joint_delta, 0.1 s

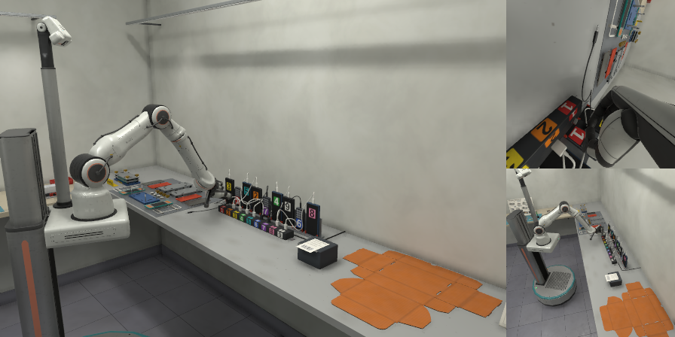R joints -26 53 96 -36 -44 -48, 728 416 855, 87 24 -42, -35 91 -21, 0, tips 24 56 155, 27 73 157, 10 64 90, -14 61 80, -31 59 72. Torso joints 578. Base. Camera 148 -1640 1538, 32 92 -24, 94 -33 -1

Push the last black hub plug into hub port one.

R510527527603372409500t501506497i501495497m500500499r500500500l501500500 B500500500
